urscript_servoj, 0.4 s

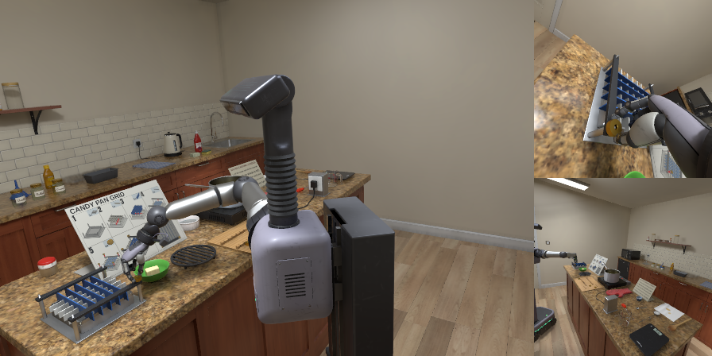R joints 144 82 28 102 -82 -44 -5, 494 -341 92, 0 0 -100, 94 34 0, 2, tips 2 28 104, 25 49 106, 5 37 60, -8 35 54. Torso joints 825. Base. Camera 133 734 657, -7 -96 -26, -99 9 -8
servoj([2.5063, 1.4379, 0.4974, 1.7807, -1.4377, -0.7661, -0.0949])
rq_move(249)
set_thumb([0.002, 0.028, 0.104])
set_index([0.025, 0.049, 0.106])
set_middle([0.005, 0.037, 0.060])
set_ring([-0.008, 0.035, 0.054])
set_torso([0.825])
set_base([0.000, 0.000, 0.0000])

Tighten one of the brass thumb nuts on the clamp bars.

servoj([2.5084, 1.4404, 0.4971, 1.7834, -1.4410, -0.7692, -0.0931])
rq_move(255)
set_thumb([0.014, 0.036, 0.103])
set_index([0.018, 0.038, 0.101])
set_ring([-0.008, 0.035, 0.053])
set_base([0.000, 0.000, 0.0001])
